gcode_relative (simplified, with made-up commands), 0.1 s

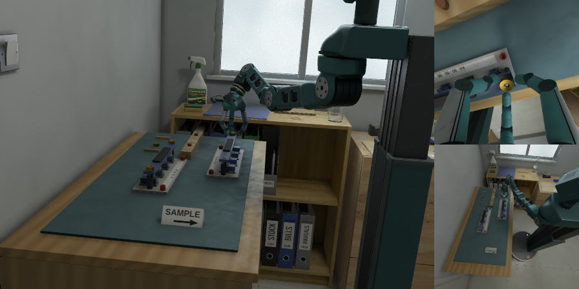R 407 -474 948, 0 1 -100, -75 -66 -1, 35, tips 0 -26 153, 22 13 153, -22 13 152. Base. Camera 278 1351 1409, 10 -96 -27, -99 -12 5

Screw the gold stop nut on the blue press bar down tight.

G91 G1 X0.0 Y0.0 Z0.0 A0.0 B0.0 C0.0 S34.5
